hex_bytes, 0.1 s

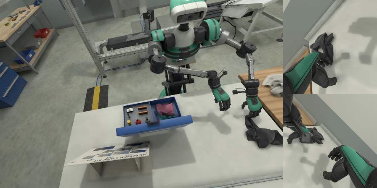R 415 786 468, 7 98 -16, 44 -17 -88, 50, tips 15 14 124, 21 79 125, 4 79 126, -13 80 121, -27 82 109. L 619 904 466, 9 99 9, -12 -7 99, 49, tips 15 -14 124, 21 -78 125, 4 -79 126, -13 -80 122, -27 -82 109. Base. Camera 1781, -11 78 61, 99 14 0

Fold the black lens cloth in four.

8008008008008008007B780080080080080080080080080080080080080080080080A8618098008008007CC800800800800800800800800800800800800800800800800800800
